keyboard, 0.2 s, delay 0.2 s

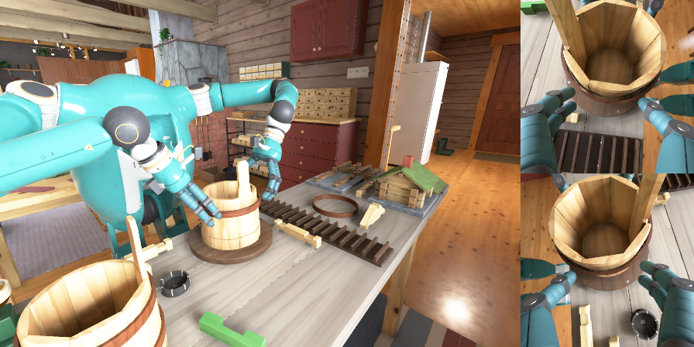R -141 247 504, 38 85 38, 63 6 -77, 90, tips 0 -54 146, 12 54 147, -12 53 147. L -24 248 619, -37 85 -37, -76 -5 65, 89, tips 0 54 146, 12 -53 147, -12 -53 147. Base. Camera 364, 0 31 95, 100 1 0

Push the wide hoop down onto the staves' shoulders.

R> d3 w3 x1 L> a3 s2
